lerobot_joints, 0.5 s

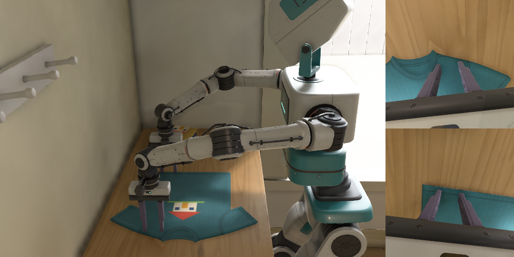R joints 90 18 -112 58 -77 72 -52, 588 -160 24, -1 0 -100, -100 0 1, 45. L joints 96 24 -124 61 -68 66 -60, 588 225 25, 0 0 -100, 100 0 0, 45. Torso joints 334. Base. Camera 329 1361 887, 9 -91 -40, -100 -8 -4
{"right_j1.pos": 90.3, "right_j2.pos": 18.0, "right_j3.pos": -111.9, "right_j4.pos": 57.7, "right_j5.pos": -77.5, "right_j6.pos": 72.2, "right_j7.pos": -52.4, "right_grip.pos": 35, "left_j1.pos": 96.0, "left_j2.pos": 23.7, "left_j3.pos": -123.8, "left_j4.pos": 60.7, "left_j5.pos": -68.3, "left_j6.pos": 66.1, "left_j7.pos": -59.6, "left_grip.pos": 35, "t1.pos": 334.3, "forward.pos": 0.0, "left.pos": 0.0, "turn_left.pos": 0.0}

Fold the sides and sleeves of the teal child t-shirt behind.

{"right_j1.pos": 89.9, "right_j2.pos": 17.9, "right_j3.pos": -112.0, "right_j4.pos": 57.4, "right_j5.pos": -77.6, "right_j6.pos": 71.8, "right_j7.pos": -52.5, "right_grip.pos": 35, "left_j1.pos": 95.7, "left_j2.pos": 23.7, "left_j3.pos": -123.8, "left_j4.pos": 60.6, "left_j5.pos": -68.4, "left_j6.pos": 65.8, "left_j7.pos": -59.6, "left_grip.pos": 35, "t1.pos": 334.3, "forward.pos": -0.2, "left.pos": 0.0, "turn_left.pos": 0.0}
